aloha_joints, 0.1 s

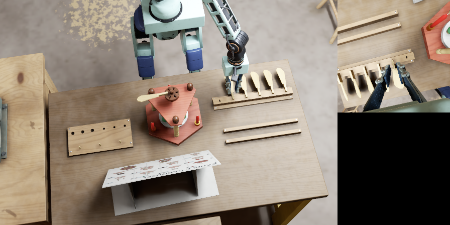R joints -19 26 16 118 -24 32 52, 434 228 89, 17 0 -99, 1 -100 0, 22. Torso joints 396. Base. Camera 1286 -96 1747, -43 2 -90, 14 99 -4
[-0.331, 0.452, 0.281, 2.051, -0.419, 0.552, 0.914, 0.16, 0.396, 0.000, 0.000, 0.000]

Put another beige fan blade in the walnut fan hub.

[-0.341, 0.466, 0.269, 2.058, -0.433, 0.526, 0.929, 0.16, 0.396, 0.000, 0.000, 0.000]
